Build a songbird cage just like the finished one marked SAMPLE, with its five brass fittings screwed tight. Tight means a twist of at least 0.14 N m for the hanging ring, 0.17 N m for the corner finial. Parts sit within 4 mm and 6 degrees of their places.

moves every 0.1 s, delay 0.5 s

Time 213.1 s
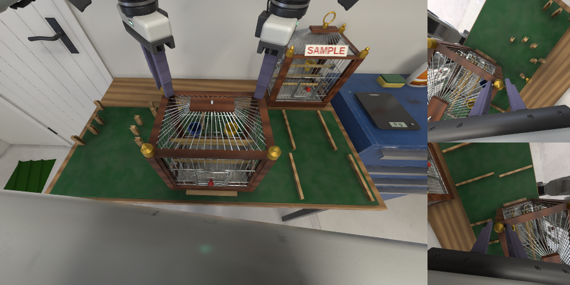C558 R533572333500600501457500410034e583493278 L468573334500600499436500577034e404521298 E507557

R499500500500448500500 L500500500500448500500e498493497
R499500500500449500500 L500500500500448500500
R500501500500449500500 L500500500500448500500
R500500501501448500500e503506502 L500500500500449500500
R500500500501448500500 L500500500500449500500
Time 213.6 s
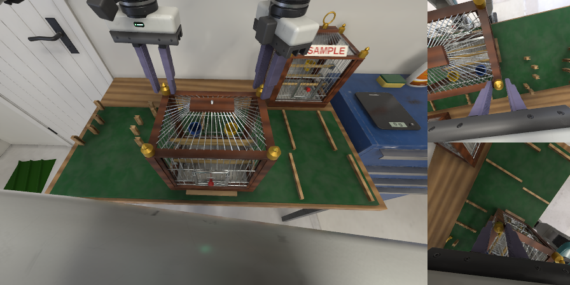C558 R533572333500600500542500409034e586498280 L468572334499600499400499499034e404519298 E507557

R500500500500448500500 L500500500500448500500
R501501500500448500500 L500500500500448501500
R500500500500449499500 L500500500500448501500e501492498
R500500500500449499500 L500500500500448500500
R499500499500448500500 L500499500501449500500
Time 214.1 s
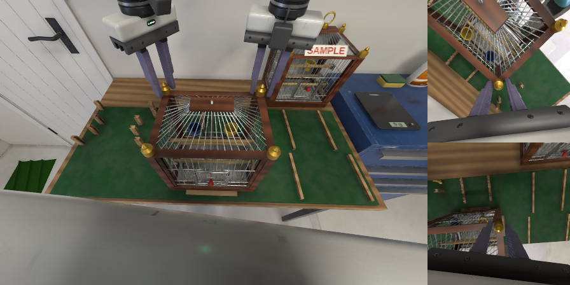C558 R533573333500600500599500484034e588503282 L467573334500600499445499417034e403516297 E507557

R500500500500448500500e502505501 L500500500500449500500
R500500500500448500500 L501500500500448500500
R500500500500448500500 L500500500500448500500e501491497
R500500500500449500500 L500500500500448501500
R500500500500449500500 L500500500500448501500
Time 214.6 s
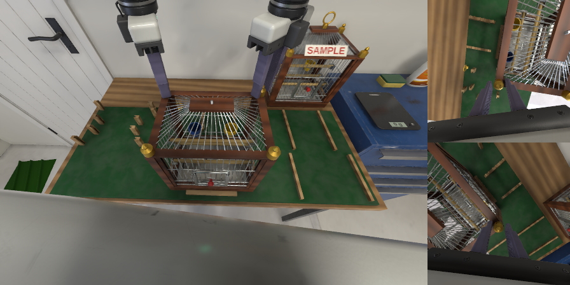C558 R533572333500600500568500573034e589507283 L468572334500600499539499408034e403513296 E507557

R500500500500448500500 L500500500500449500500
R500501500500448499500 L500500500501449500500
R500500500500449499500e499502501 L500500500500448500500
R500500500500448500500 L500500500500448500500
R500500500500448500500 L500500500500448501500e503490497
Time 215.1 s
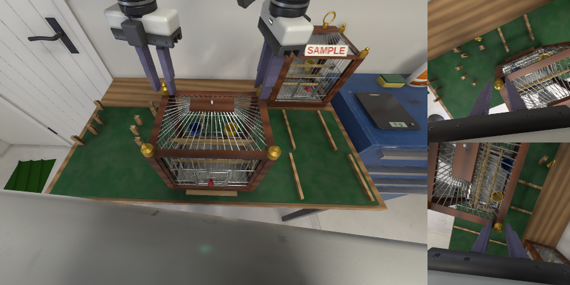C558 R533572333500600500478500597034e590511284 L467572334500600499598500480034e404509295 E507557

R500500500500448500500 L500500500500449501500
R500500500500452500482 L500499500500452500482
R500500500500469499500 L500500500500468500500
R500500500500486500500 L500500500500486500500
hold
